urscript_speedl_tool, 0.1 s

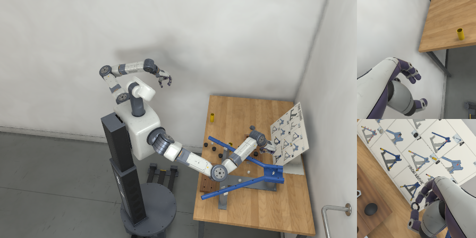R 522 1499 1219, 0 100 1, 97 0 23, 7, tips 18 31 107, 18 61 108, 6 45 64, -10 41 58, -22 41 52. L -134 1339 1744, 0 100 0, -89 0 -45, 41, tips 15 -19 125, 23 -74 125, 7 -74 125, -10 -40 66, -21 -39 59. Base. Camera 2425, -2 70 72, 100 3 0

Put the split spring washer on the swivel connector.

speedl(in_tool([-0.213, -0.025, -0.084, 0.01, -0.07, 0.52]), a=5) # right
rq_move(255) # right
set_thumb([0.000, 0.000, 0.000]) # right
set_index([0.000, 0.000, 0.000]) # right
set_middle([0.000, 0.000, 0.000]) # right
set_ring([0.000, 0.000, 0.000]) # right
set_little([0.000, 0.000, 0.000]) # right
speedl(in_tool([0.000, 0.000, 0.000, 0.00, 0.00, 0.00]), a=5) # left
rq_move(148) # left
set_thumb([0.000, 0.000, 0.000]) # left
set_index([0.000, 0.000, 0.000]) # left
set_middle([0.000, 0.000, 0.000]) # left
set_ring([0.000, 0.000, 0.000]) # left
set_little([0.000, 0.000, 0.000]) # left
set_base([0.000, 0.000, 0.00])
